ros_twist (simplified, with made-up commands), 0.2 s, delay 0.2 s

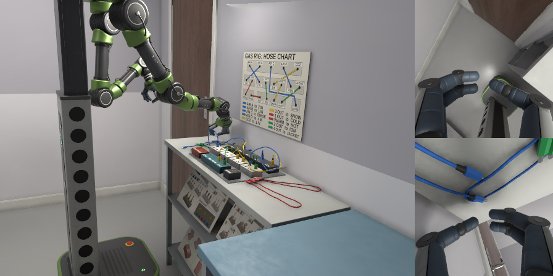R 654 48 897, -8 62 -78, -94 22 27, 16, tips 0 -17 130, 12 16 131, -12 16 131. L 359 341 1059, 11 31 -94, 48 -85 -23, 16, tips 0 17 130, 12 -16 131, -12 -16 131. Base. Camera -272 -1547 1334, 47 85 -24, 88 -47 3

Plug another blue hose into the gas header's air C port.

right_twist: {linear: {x: -0.001, y: -0.002, z: -0.001}, angular: {x: 0.00, y: 0.00, z: 0.00}}
right_gripper: {position: 0.016}
right_thumb: {thumb_x: 0.000, thumb_y: 0.000, thumb_z: 0.000}
right_index: {index_x: 0.000, index_y: 0.000, index_z: 0.000}
right_middle: {middle_x: 0.000, middle_y: 0.000, middle_z: 0.000}
left_twist: {linear: {x: 0.000, y: 0.000, z: 0.000}, angular: {x: 0.00, y: 0.00, z: 0.00}}
left_gripper: {position: 0.015}
left_thumb: {thumb_x: 0.000, thumb_y: 0.000, thumb_z: 0.000}
left_index: {index_x: 0.000, index_y: 0.000, index_z: 0.000}
left_middle: {middle_x: 0.000, middle_y: 0.000, middle_z: 0.000}
cmd_vel: {linear: {x: 0.000, y: 0.000}, angular: {z: 0.00}}
